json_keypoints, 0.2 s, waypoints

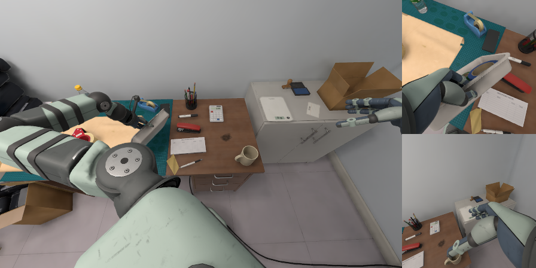R 501 -49 540, -5 75 -66, 100 -2 -9, 81, tips 13 -10 103, 18 89 104, 3 90 105, -11 90 102. L 245 526 207, 55 -50 -67, 14 -74 66, 0, tips 13 -35 103, 17 -46 105, 2 -42 103, -10 -39 101. Camera 104 50 797, 40 37 -84, 68 -73 0
{"right": {"points": [506.9, -139.3, 619.0, 451.1, -48.3, 544.6, 551.3, -49.9, 535.5], "thumb": [12.5, -10.3, 103.3], "index": [17.8, 89.0, 104.3], "middle": [3.3, 89.6, 105.3], "ring": [-10.6, 89.9, 102.2]}, "left": {"points": [179.8, 586.0, 287.4, 246.8, 518.7, 213.4, 244.1, 533.5, 200.2], "thumb": [12.6, -35.2, 102.9], "index": [17.3, -46.0, 105.3], "middle": [2.3, -42.0, 103.4], "ring": [-10.4, -38.9, 101.2]}}

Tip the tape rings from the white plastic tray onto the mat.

{"right": {"points": [506.7, -139.5, 619.0, 451.0, -48.5, 544.6, 551.2, -50.1, 535.7]}, "left": {"points": [160.7, 586.6, 272.3, 239.1, 520.1, 209.6, 235.8, 533.2, 194.9], "thumb": [14.6, -66.2, 83.9], "index": [15.8, -21.3, 91.4], "middle": [4.6, -31.6, 96.9], "ring": [-9.4, -35.8, 99.7]}}
